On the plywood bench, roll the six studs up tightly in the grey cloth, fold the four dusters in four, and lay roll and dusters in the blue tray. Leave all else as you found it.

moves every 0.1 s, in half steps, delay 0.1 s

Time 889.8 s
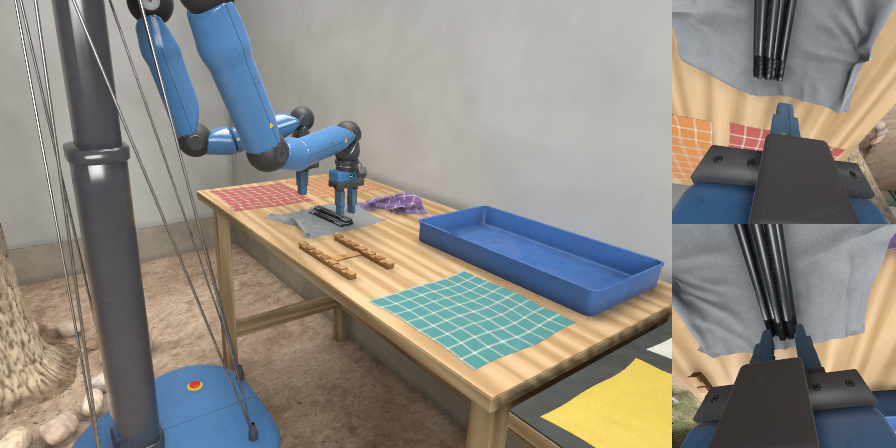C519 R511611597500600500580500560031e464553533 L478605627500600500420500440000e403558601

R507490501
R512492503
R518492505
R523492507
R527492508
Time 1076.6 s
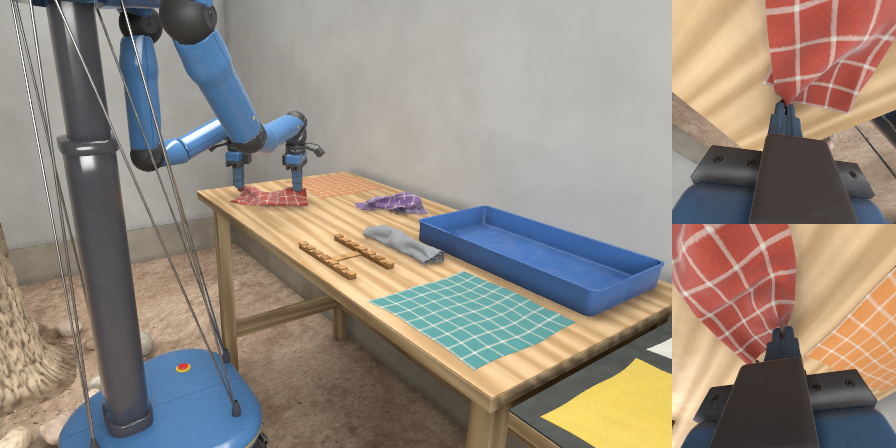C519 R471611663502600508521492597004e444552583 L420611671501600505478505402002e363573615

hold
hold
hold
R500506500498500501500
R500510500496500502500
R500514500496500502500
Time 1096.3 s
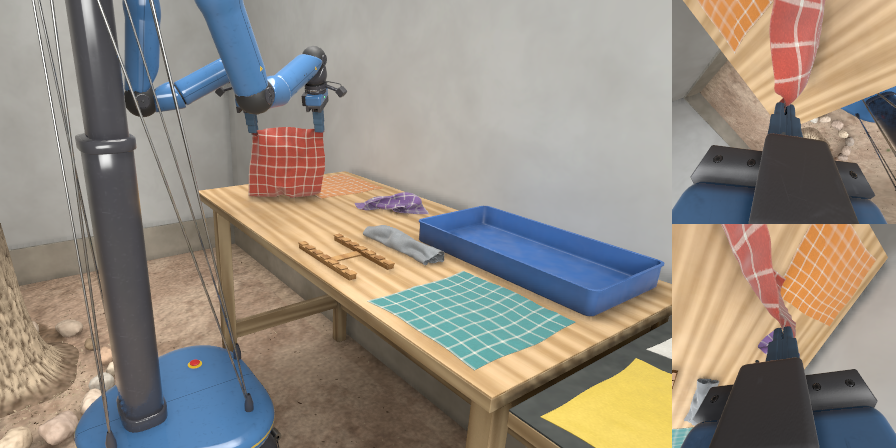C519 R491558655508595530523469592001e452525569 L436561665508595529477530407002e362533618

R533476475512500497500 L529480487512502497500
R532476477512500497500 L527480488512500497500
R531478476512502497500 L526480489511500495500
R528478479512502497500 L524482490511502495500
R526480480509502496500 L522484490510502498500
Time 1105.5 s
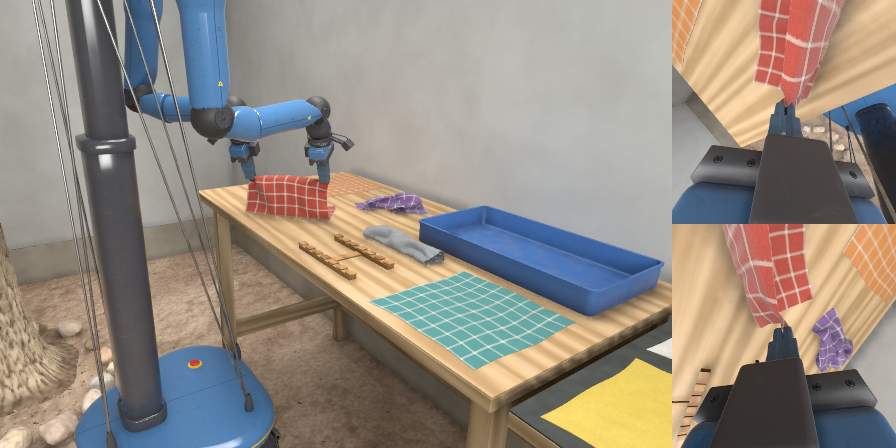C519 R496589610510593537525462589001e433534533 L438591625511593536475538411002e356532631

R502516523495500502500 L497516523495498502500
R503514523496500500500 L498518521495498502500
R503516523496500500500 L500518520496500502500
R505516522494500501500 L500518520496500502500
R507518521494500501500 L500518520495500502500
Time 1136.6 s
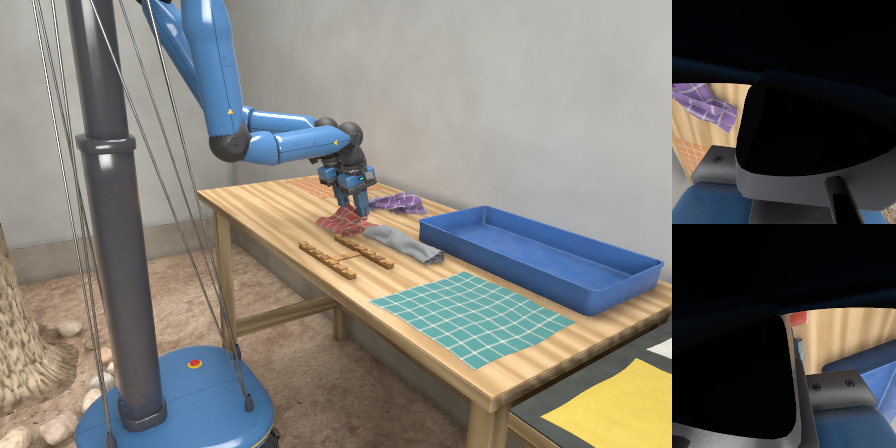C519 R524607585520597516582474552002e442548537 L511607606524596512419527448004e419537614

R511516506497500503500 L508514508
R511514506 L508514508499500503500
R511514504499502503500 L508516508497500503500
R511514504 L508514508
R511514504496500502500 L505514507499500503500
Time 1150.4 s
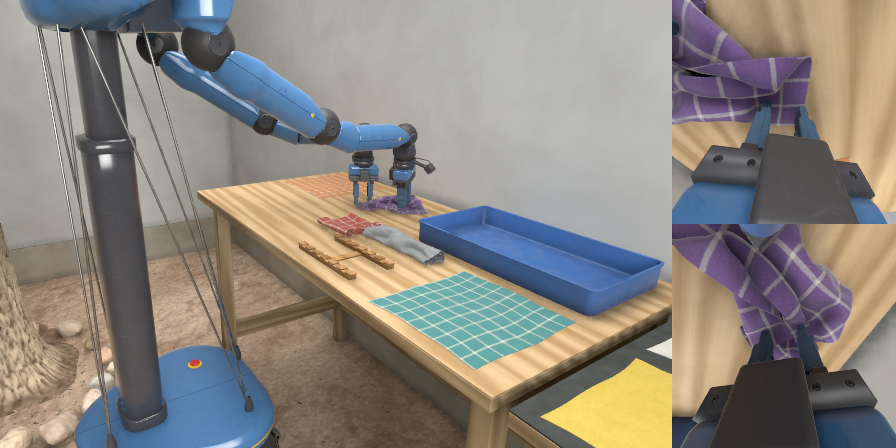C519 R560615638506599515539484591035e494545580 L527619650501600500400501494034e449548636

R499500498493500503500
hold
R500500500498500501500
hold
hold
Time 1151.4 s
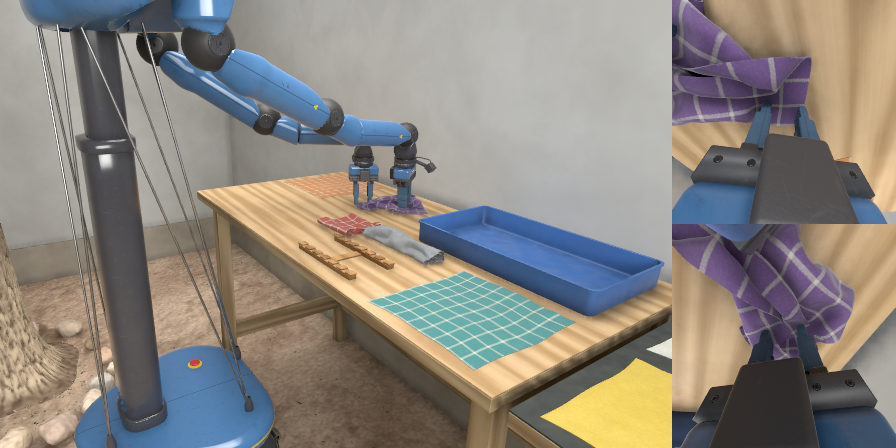C519 R560615638505599513539486591035e497539583 L527619650501600500400501494034e449548636

R503498507505500498490
R502502505505500498490
R502500505505500498500
R502500504504500498500
R502498504
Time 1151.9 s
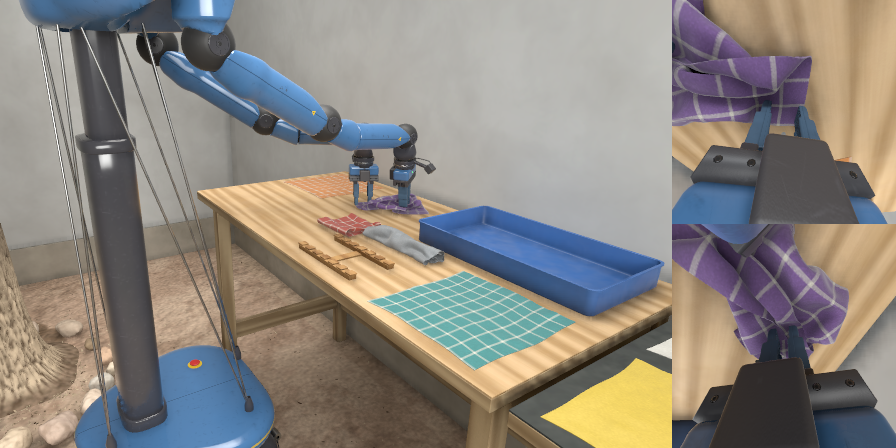C519 R561615640507598517539481590015e495543581 L527619650501600500400501494034e449548636

R501500502502500499500
hold
hold
hold
R498496496500500500503 L498502501500500500492
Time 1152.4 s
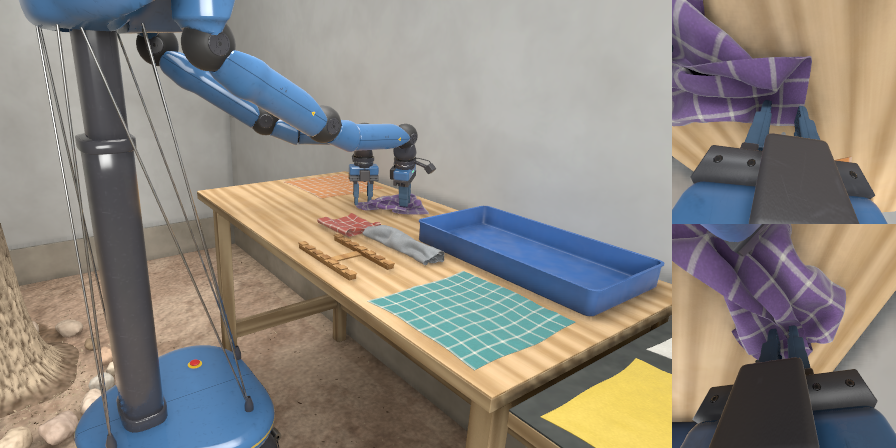C519 R561615640508598518539480590015e495543581 L527619650501600500400501494034e449548636

R497490493502500499506 L497502499500500500490
R496486491503500497500 L496502500
R495480489505500496510 L496502500500500500490
R496478486505500496500 L496502500500500500490
R495476485505500496504 L497502499502500499495
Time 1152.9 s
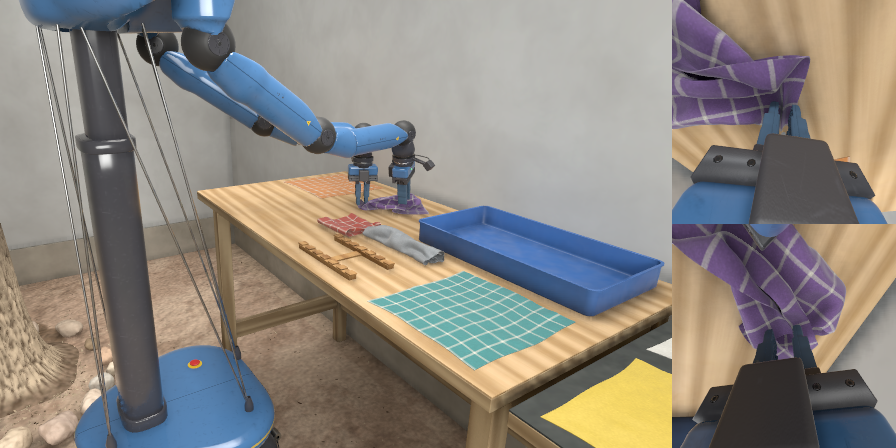C519 R560611638510597521538476589025e491550577 L526619650501600500400501493014e448549636

R495476485505500496500 L497502499
R495478485505500496503 L497502499500500500494
R496478486505500496500 L496502500500500500495
R497480488505500496500 L496502500500500500495
R496484491 L496502500
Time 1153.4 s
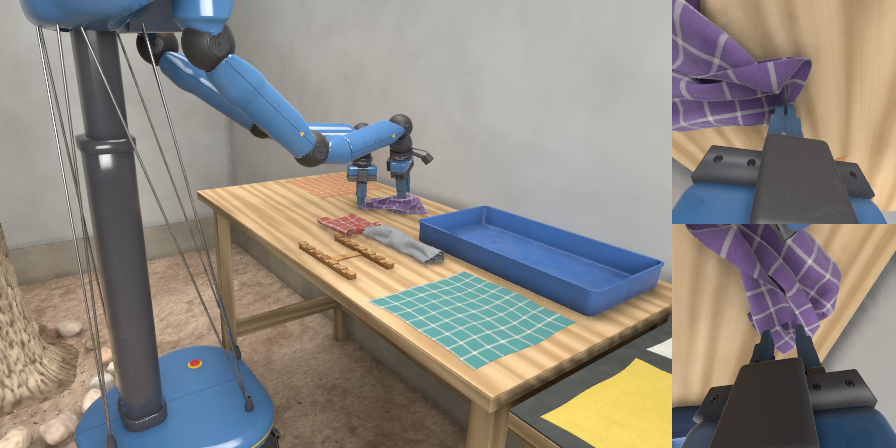C519 R559605633515596526537471588032e487558572 L526619650501600501400501493002e447550636

R495488493502500499500
hold
R500498500502500499503
hold
hold
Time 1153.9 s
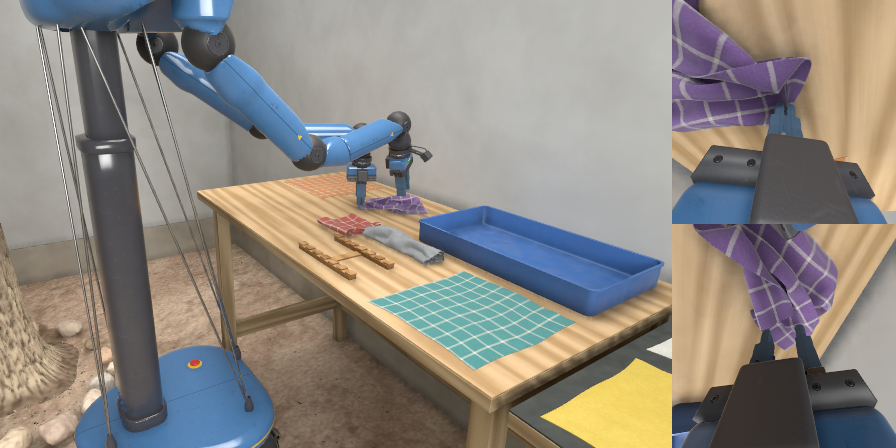C519 R558603632516595527537468587032e485561570 L525619650501600500400501493002e447551636

hold
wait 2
R499498492501504502500 L498498501
R496496482502508504500 L497494499501500497500
R495494474502512504500 L497488499500500496500
R493492468502514505500 L497482497499500494500
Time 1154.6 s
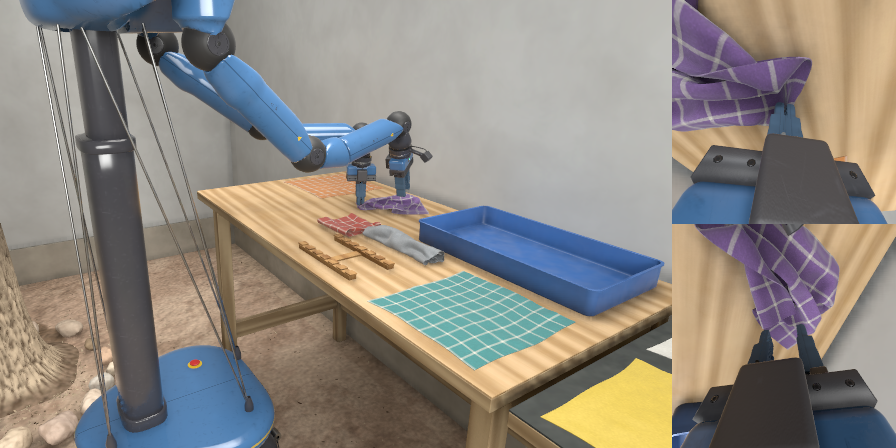C519 R558603630515595528540468586035e485562569 L525619650502600501400502493002e446552636

R490490463504516505500 L497480497499500494500
R489490461504516505500 L497480497501500493500
R490490458505516507500 L494480496501500493500
R491490460503518507500 L494482496501500493500
R492492462503516507500 L497482497500500496500
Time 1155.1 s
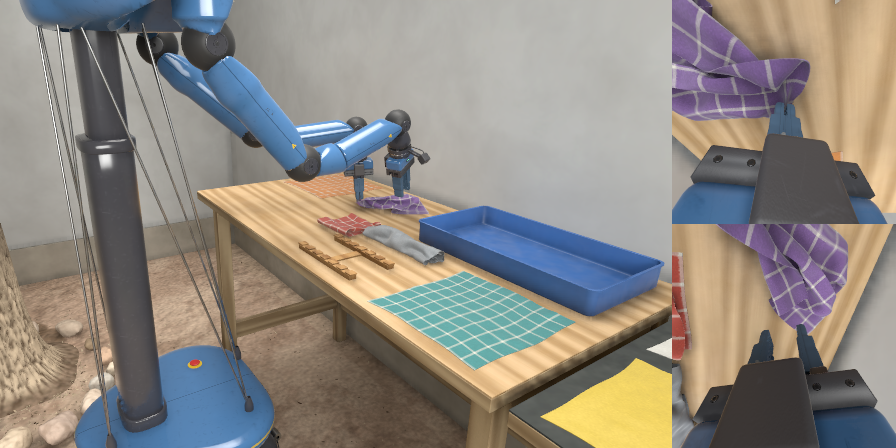C519 R556600620515595529554468578035e482567563 L524613649508600501401508494002e441558635

R494492466504514505500 L497484497500500496500
R494494472502512505500 L497486497500500496500
R494494481502508504500 L497490499
R496496491501504502500 L498494501499500498500
hold
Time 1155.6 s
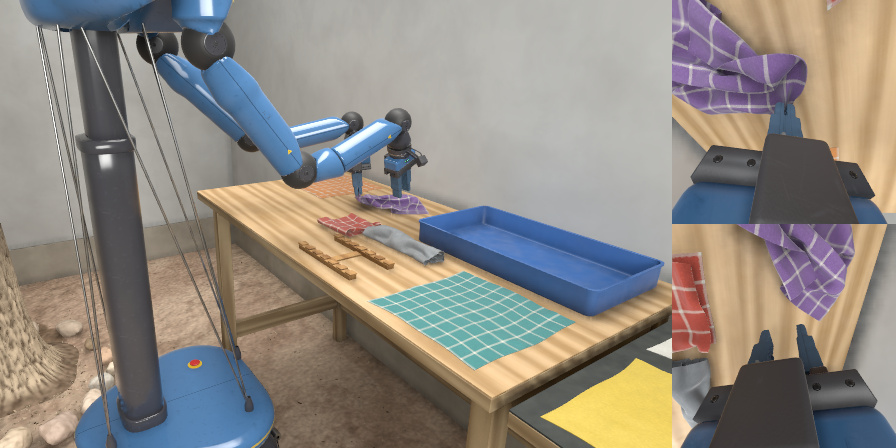C519 R554598612514594530565468569035e480570558 L523609649512599501401512494002e438561634

hold
hold
hold
R500496500 L499498498
R500490500e500490500 L499490498e499492498
R500478500e500480500 L500478500e500480500
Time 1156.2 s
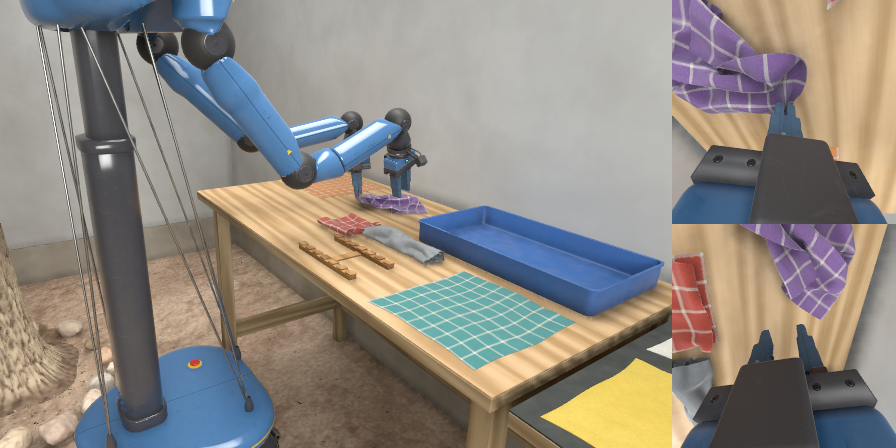C519 R554598612514594530565469569035e480570558 L523609649513599501401513494002e438561634

R500468500e499468498 L500468500e500468500
R499460498e500462500 L500460500e500462500
R499452498e500458500 L500452500e500460500
R500450500e503458501 L500450500e500460500
R500456500e501460502 L500456500e500460500
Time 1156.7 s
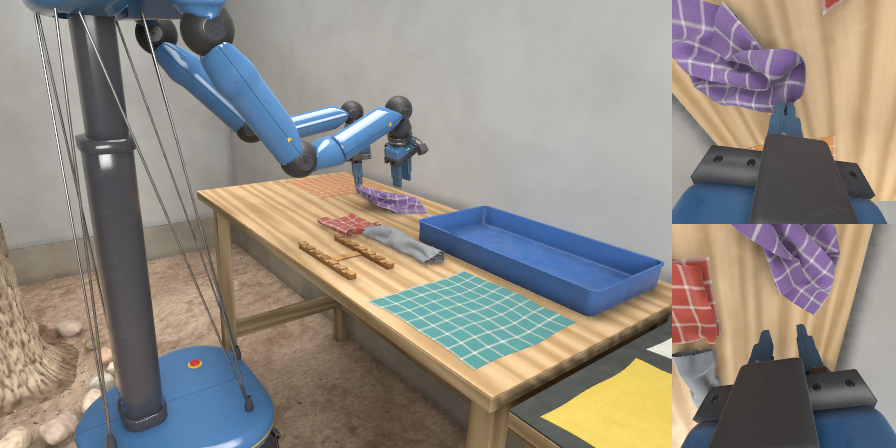C519 R554589611514594530565469569035e480561558 L523600649513599501401513494002e438552634

R498460501e500460500 L500460500e499462498
R498460501e500460500 L500460500e499462498
R500462500e500460500 L499462498e499462498
R500460500e500460500 L499460498e499462498
R499460498e499462498 L498462501e499462498
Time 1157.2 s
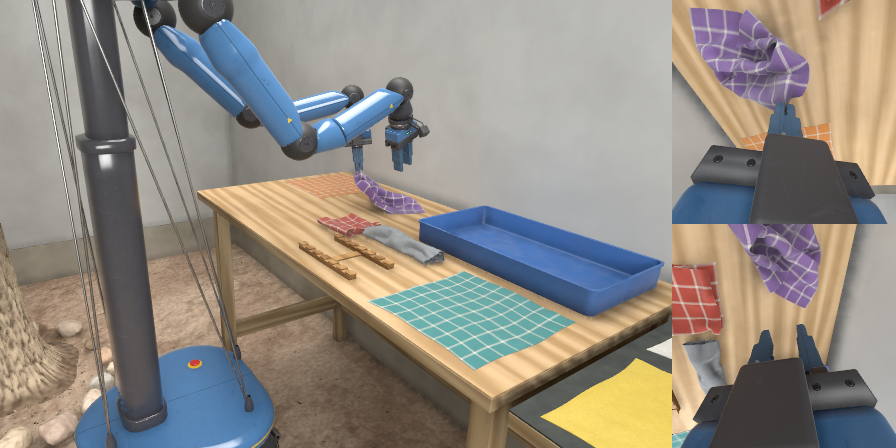C519 R554577612514594530565469569035e480550558 L523588649513599501401513494002e438541634

R499458498e500460500 L498460501e500460500
R500458500e500460500 L500458500e500460500
R500460500e500460500 L500458500e500460500
R498462501e500460500 L500460500e499460498
R500460500e500460500 L500460500e499460498
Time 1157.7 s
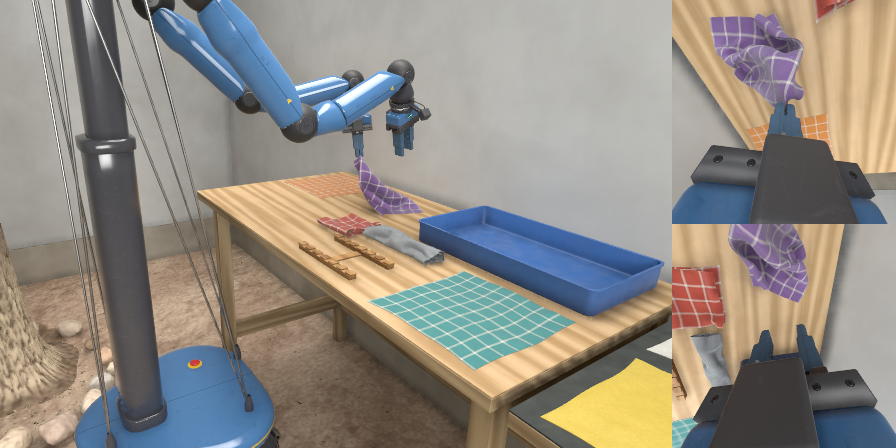C519 R554566611514594530565469569035e480539558 L523577649513599501401513494002e438530634

R500460500e500460500 L500460500e499462498
R499462498e499462498 L500462500e499462498
R497462499e497462499 L500462500e499462498
R500460500e500460500 L499460498e499462498
R500460500e500460500 L499458498e499462498
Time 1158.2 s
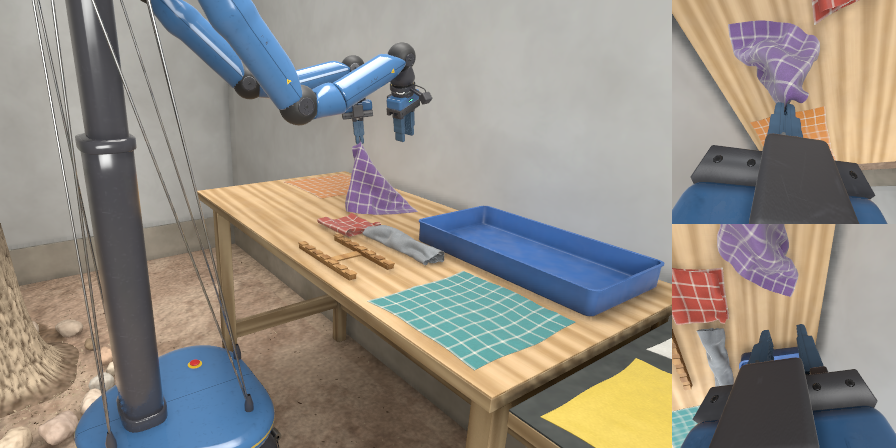C519 R554555611514594530565469569035e480528558 L523566649513599501401513494002e438519634

R500462500e500462500 L498462501e499462498
R500468500e497462499 L498468501e497462499
R500478500e497470497 L500480500e497468499
R498490501e497484499 L500490500e499484498
hold
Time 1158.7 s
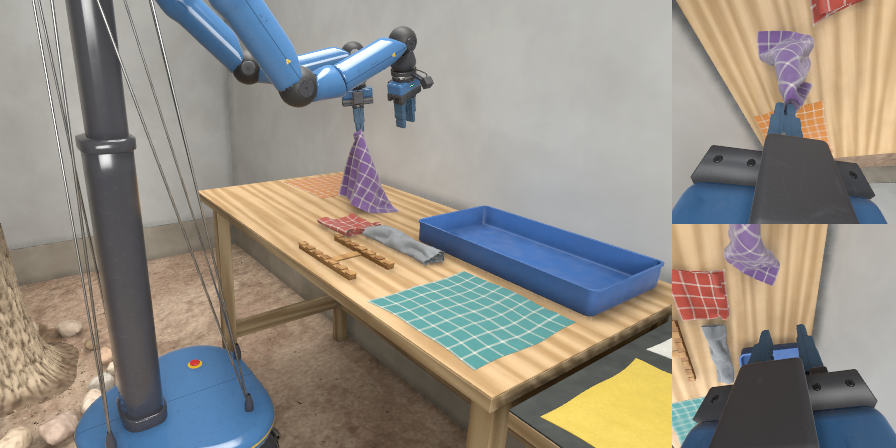C519 R554546611514594530565469569035e480518558 L523557649513599501401513494002e438509634

R500498500
hold
hold
hold
hold
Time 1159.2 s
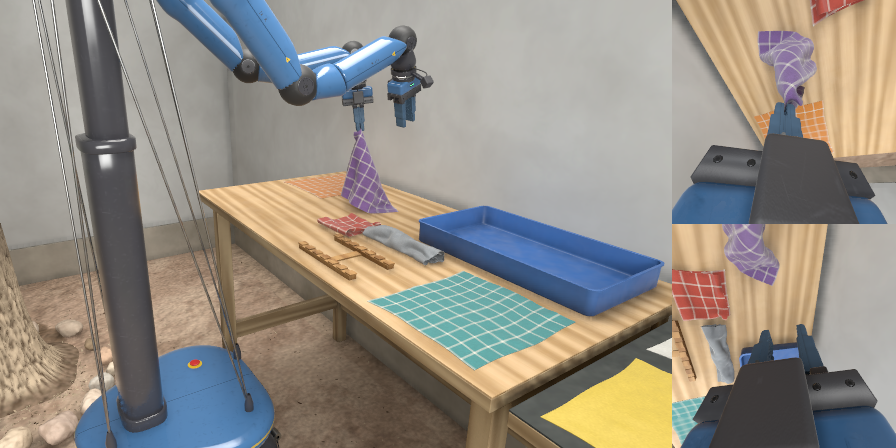C519 R554546612514594530565469569035e480517558 L523557649513599501401513494002e438509634

hold
hold
hold
R497502499 L497492499503500497500
R492506497503502501500 L494486496503500492500
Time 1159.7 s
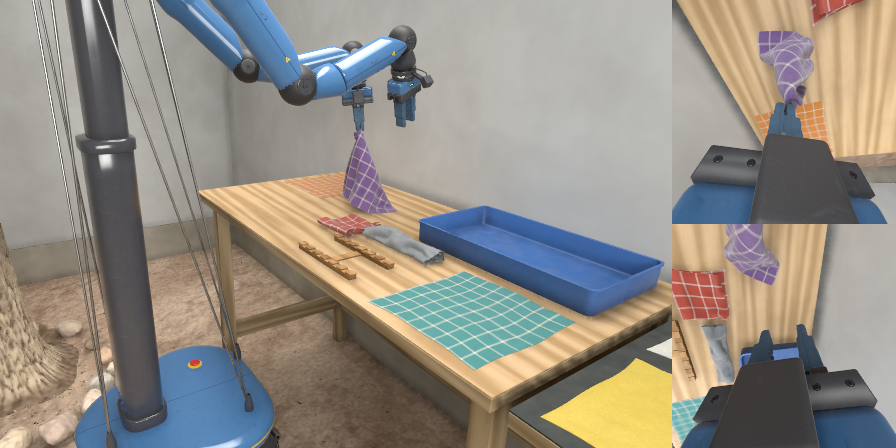C519 R554546612514594530565469569035e480517558 L523557649513599501401513494002e438509634

R488508497 L491482495502500490500
R485508496503504501500 L488478497503500488500
R485510496505504502500 L486474497505498487500
R484512494505504502500 L483474496505498487500
R482514493505504502500 L483474496504500485500
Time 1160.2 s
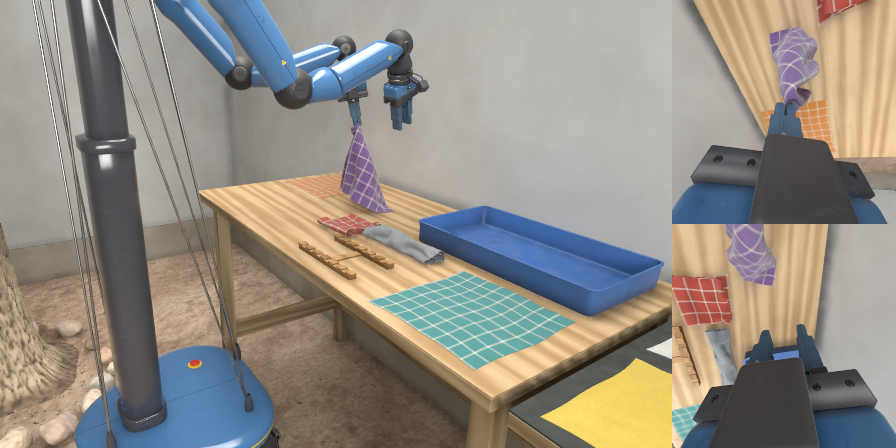C519 R551548611514594532567467566035e477520556 L521552648522597505403523494002e431514633

R482514493505504502500 L483474496504500485500
R480518494505504502500 L482474495505500487500
R478518494505504502500 L481476495506500489500
R477518493505506502500 L479478496506498489500
R477518493506506504500 L477478497504496489500
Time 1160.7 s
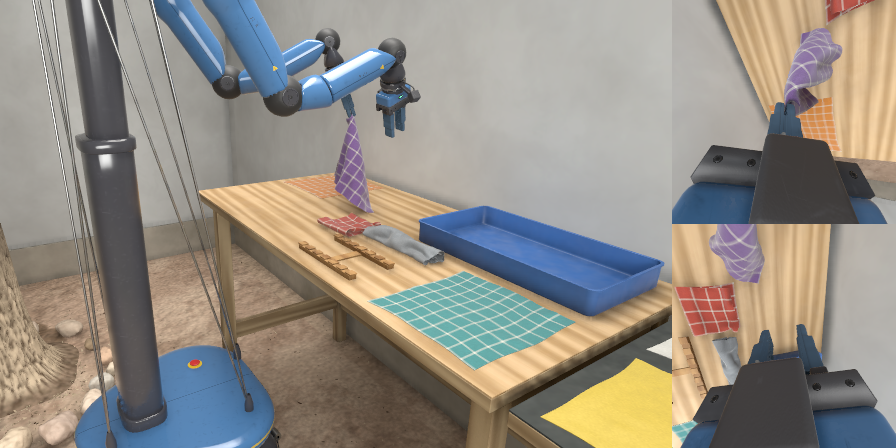C519 R546553609513592536570466562035e471524552 L516545647535593510407535495002e422521630

R477520493508506503500 L473478499504494489500
R475522493508506503500 L472480501504494489500
R475520493506504504500 L468480501502492490500
R474518492506504504500 L466478502500488489500
R476520491505506502500 L464478503500486489500
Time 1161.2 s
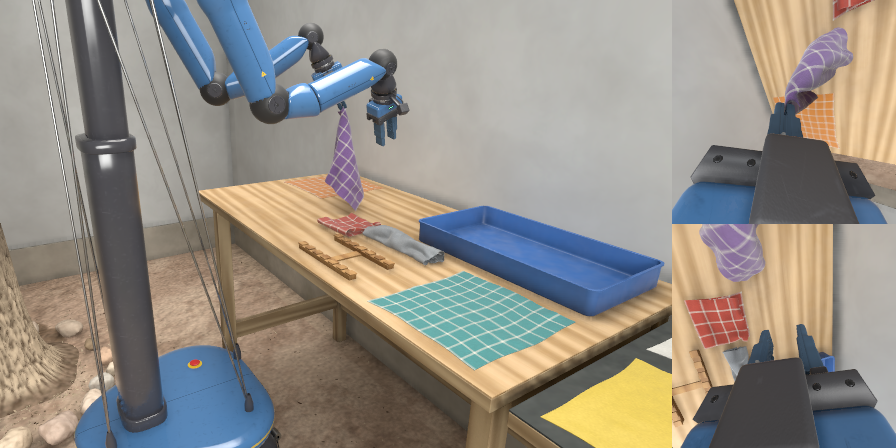C519 R539559607512590541575464556035e464528548 L508539647543589515411545491002e413525629

R477520493505506502500 L460478504500486489500
R477518493506504504500 L460480504499486487500
R477518493508504503500 L461480506499486487500
R480516494506504504500 L463482505497486488500
R481516495505504502500 L465482504495486489500
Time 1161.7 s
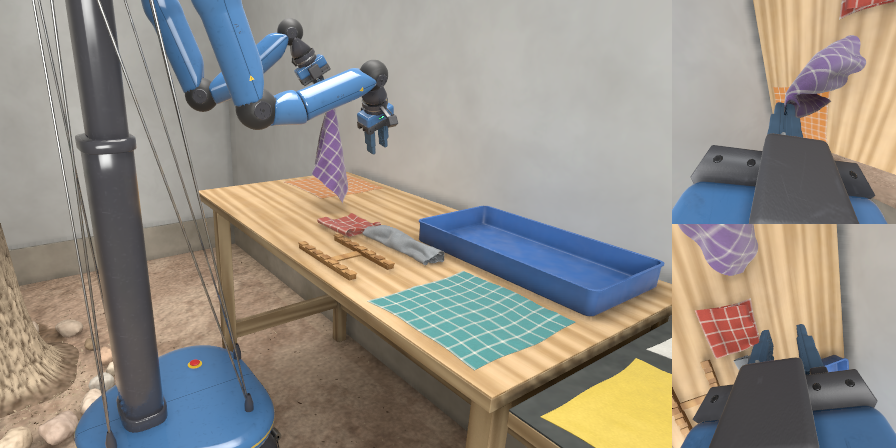C519 R533564605512588546578463550035e456530544 L497533648551584521419554479002e403530627

R482516495505504502500 L465484504495486489500
R482514495503504503500 L467486504496488491500
R485512496503504503500 L469486505496488491500
R488510497503502503500 L473488503497490493500
R489508496503502501500 L477492503498492495500
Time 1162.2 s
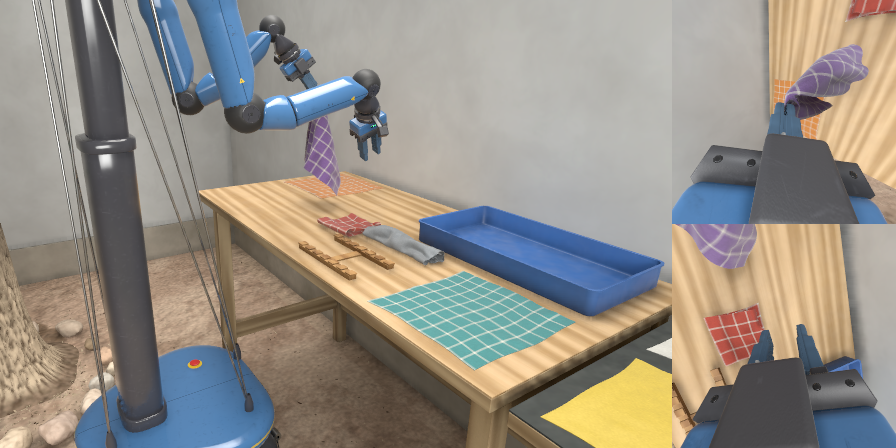C519 R528568603511586549581463545035e450532541 L488529649556579524428561467002e393532626

R492508497503502501500 L482494504498492495500
R495504498 L490496502
hold
hold
hold
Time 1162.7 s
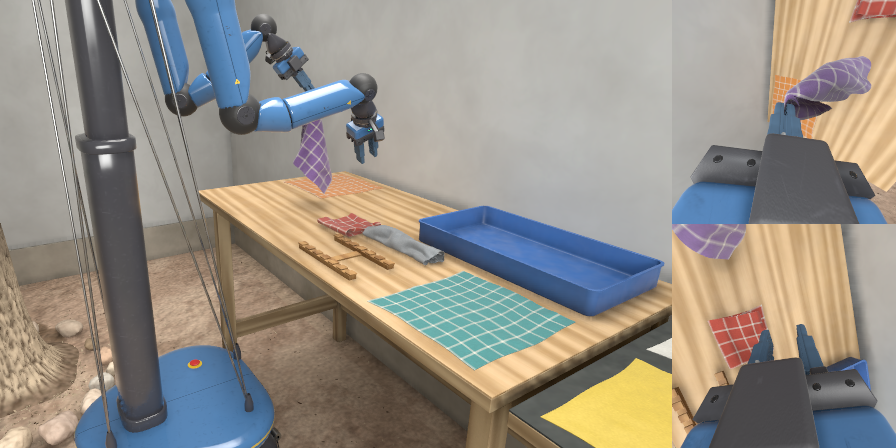C519 R526570603511585551582463544035e448532540 L484527650558578525432563463002e389533626

hold
hold
hold
hold
hold
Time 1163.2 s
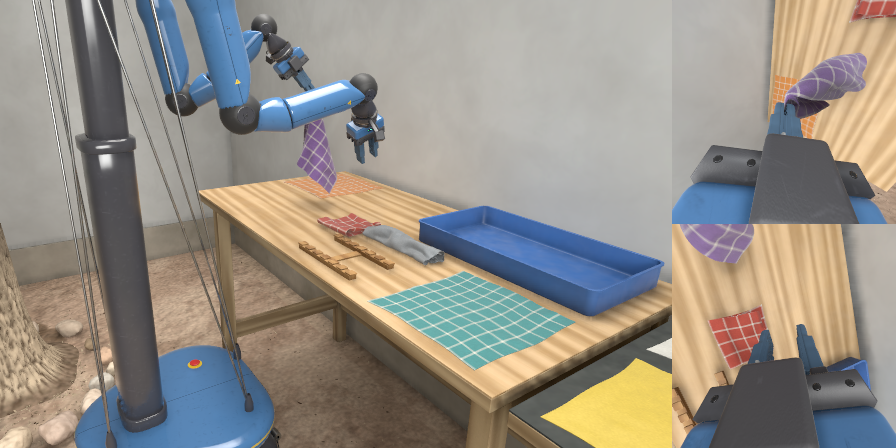C519 R526570603511585551582463544035e448532540 L484527650558578525432563463002e389533626

hold
hold
R500500500
hold
hold
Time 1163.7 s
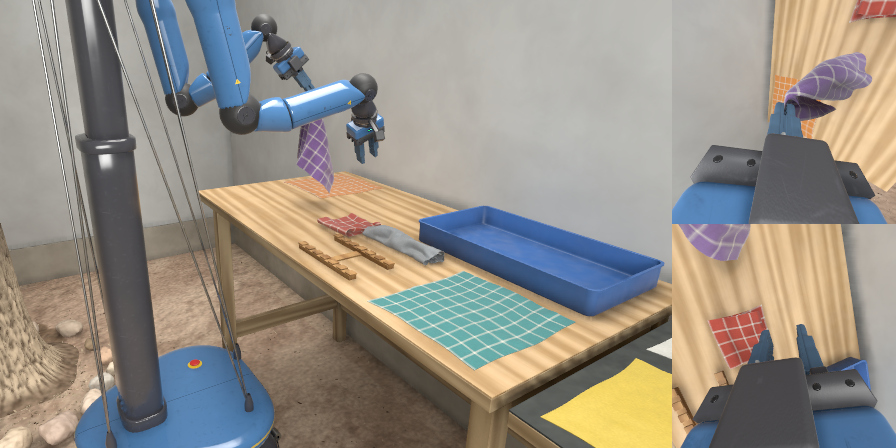C519 R526570603511585551582463544035e448532540 L484527650558578525432563463002e389533626

hold
hold
hold
hold
hold
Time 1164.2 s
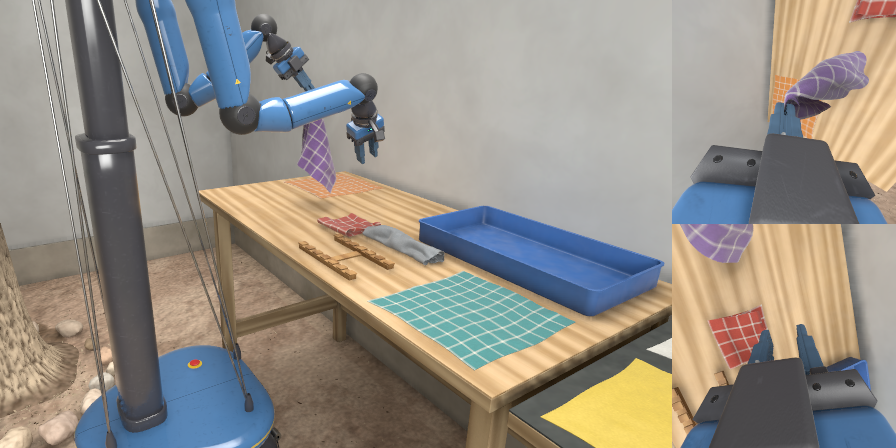C519 R526570603511585551582463544035e448532540 L484527650558578525432563463002e389533626

hold
hold
hold
hold
hold
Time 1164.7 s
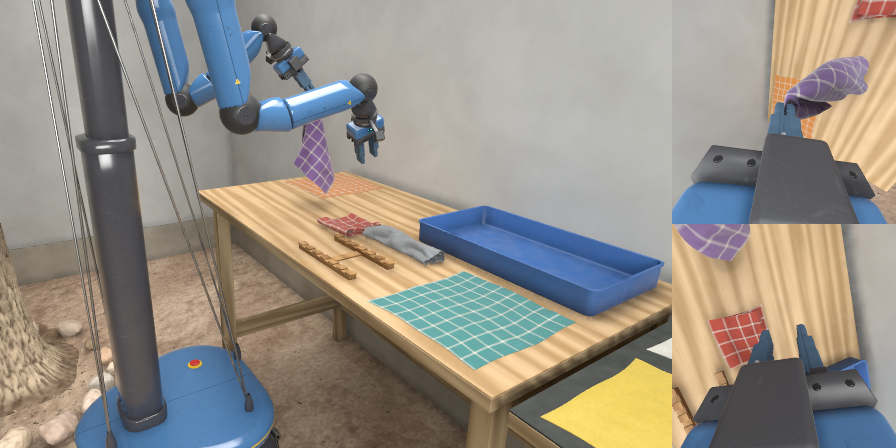C519 R526570603511585551582463544035e448532540 L484527650558578525432563463002e389533626

hold
hold
hold
hold
hold
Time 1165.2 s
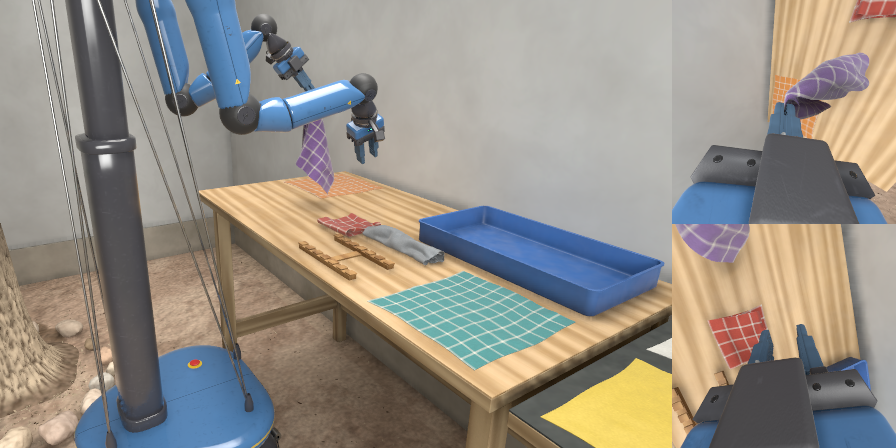C519 R526570603511585551582463544035e448532540 L484527650558578525432563463002e389533626

hold
hold
hold
hold
hold
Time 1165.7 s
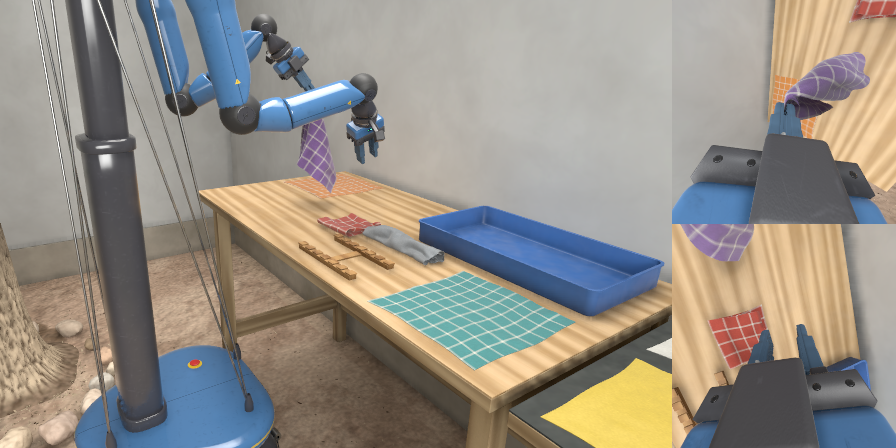C519 R526570603511585551582463544035e448532540 L484527650558578525432563463002e389533626

hold
hold
hold
hold
hold
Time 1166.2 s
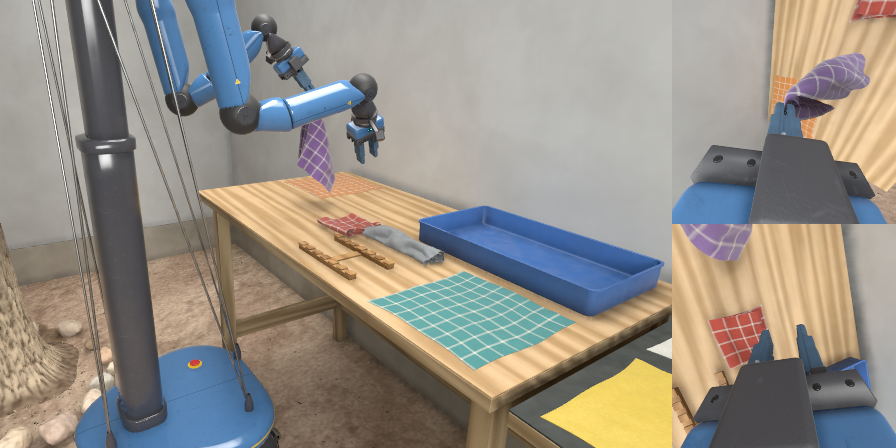C519 R526570603511585551582463544035e448532540 L484527650558578525432563463002e389533626

hold
hold
hold
hold
hold
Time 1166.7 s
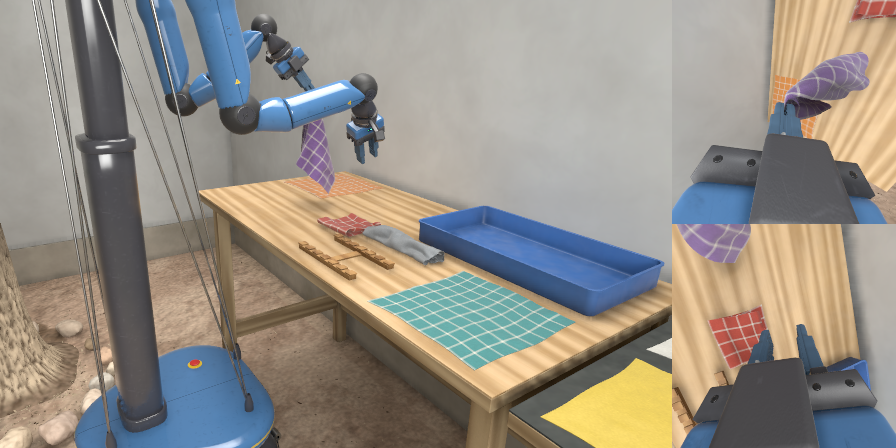C519 R526570603511585551582463544035e448532540 L484527650558578525432563463002e389533626

hold
hold
hold
hold
hold
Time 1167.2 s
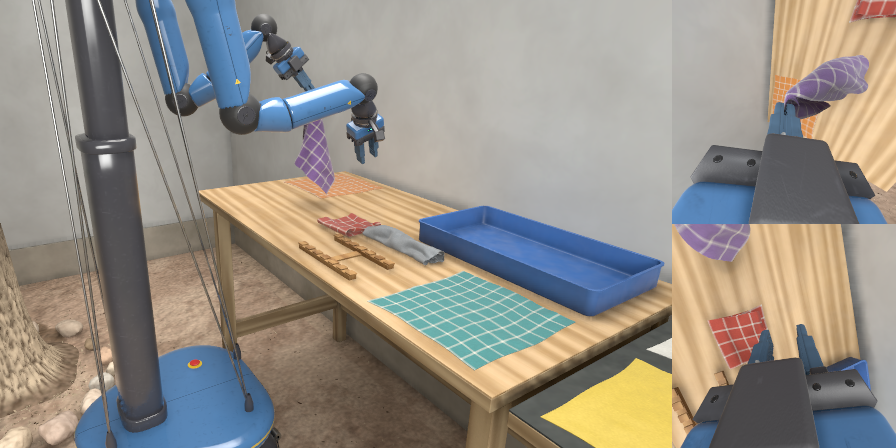C519 R526570603511585551582463544035e448532540 L484527650558578525432563463002e389533626

hold
R497500499 L500498500497496497500
R496500500501500502500 L500498500494492496500
R491502500502498504500 L498500501492490497500
R491502500502498505500 L500500500490488498500
R490502498504498505500 L500500500489486496500
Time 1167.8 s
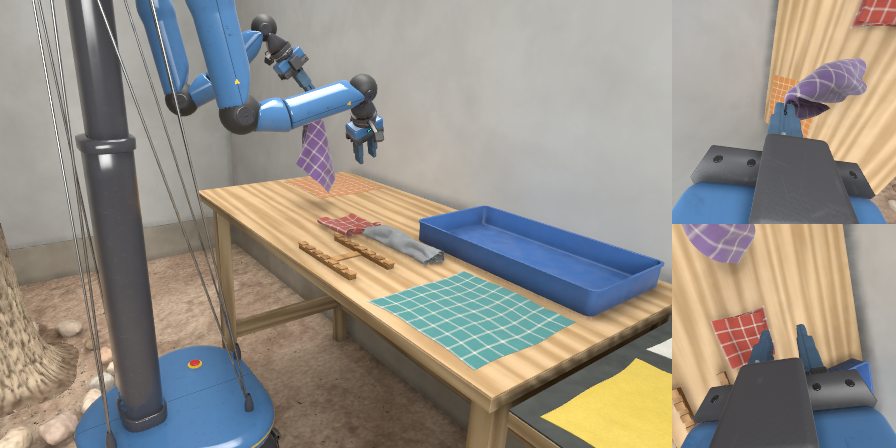C519 R525570603509585552582464544035e448532540 L484527650558578525436562456002e389533626

R490502498504498505500 L500500500487484495500
R487502499502498505500 L500500500486482493500
R485504500503498507500 L501498502486480493500
R484504498503498507500 L500498500484480494500
R486504497503498507503 L500500500482478495500
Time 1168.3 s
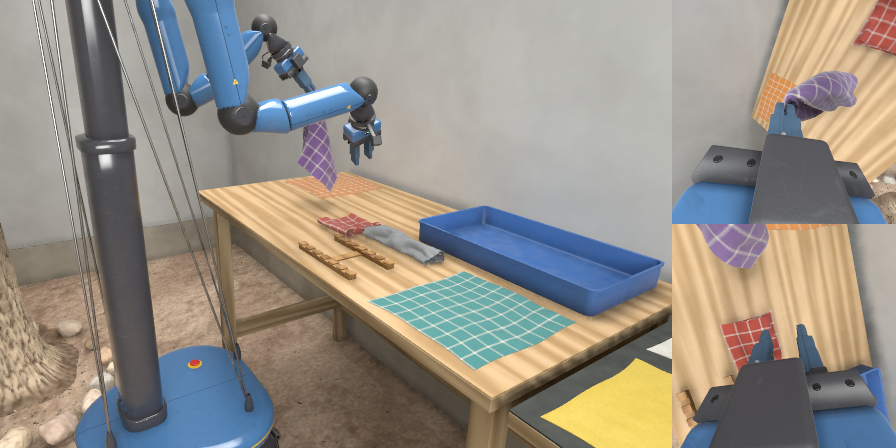C519 R522571602503584555584468544035e447533539 L484527650558578525448559438002e389533626

R486502497504498509500 L501500502482476493500
R484504498504498509500 L503500501482476493500
R482504499504498509500 L502500499482476493500
R482504499506498508500 L500498500481474491500
R481504497506496508500 L500498500479474492500
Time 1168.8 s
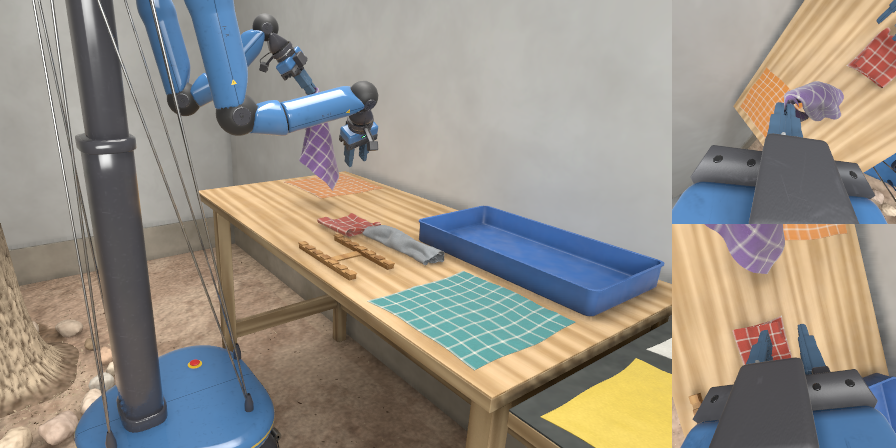C519 R517572602495581558585473545038e447533538 L485527650557578524468549419002e390533626

R481504497504496509500 L501500502479474492500
R481504497504498509500 L501500502479474492500
R482504499506498508503 L501500502479472492500
R481504497506496508500 L501498502479472492500
R481504497504496509500 L502498499479472492500
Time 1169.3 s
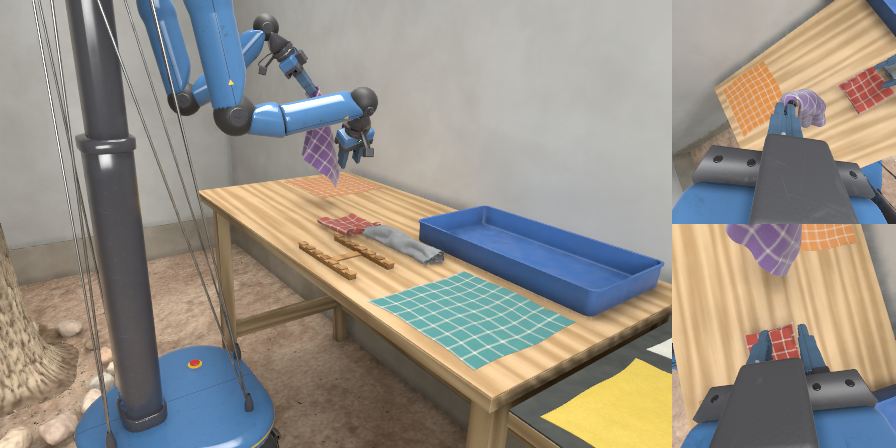C519 R512573601487578562586477546038e445533537 L485527650557579523494532405002e391533626

R479506498505498511500 L502500499479472492500
R479506498507498510504 L500500500479474492500
R481504497506496508500 L501498502479474492500
R484504498504496509500 L501498502480474494500
R484504498504498509500 L502500499482474493500
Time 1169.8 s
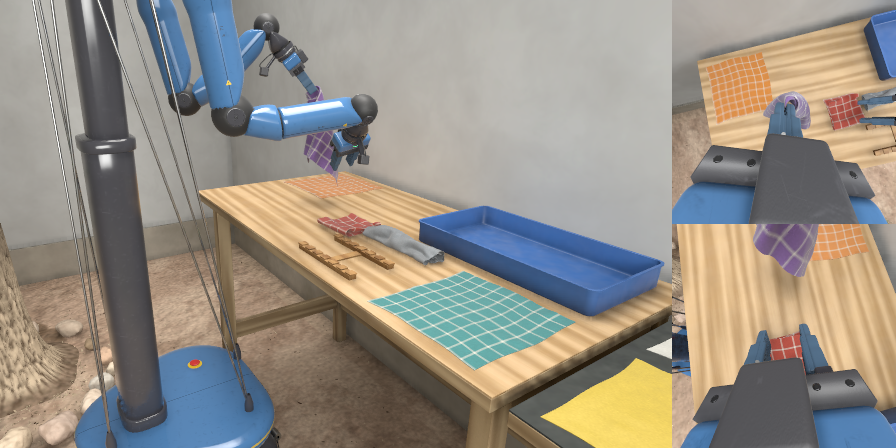C519 R508575601479573565586482547042e444533537 L485527650558579522519514403002e391532627

R484504498503498507500 L502500499482476493500
R484504498503498507500 L500500500482478493500
R484502498505498507503 L501498502482478495500
R484502498505498507500 L501498502484478494500
R487504499503498507500 L500498500484480494500
